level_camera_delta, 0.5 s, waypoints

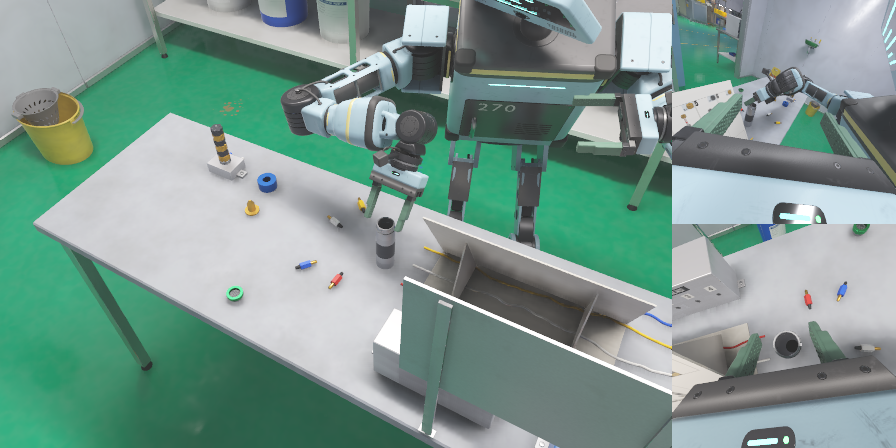R 53 916 843, -35 80 -50, -82 0 57, 67. L 425 692 863, -98 7 18, 17 -14 98, 110. Camera 1073, -4 74 67, 100 6 0

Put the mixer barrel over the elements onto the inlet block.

R499556499500501500500 L500500500
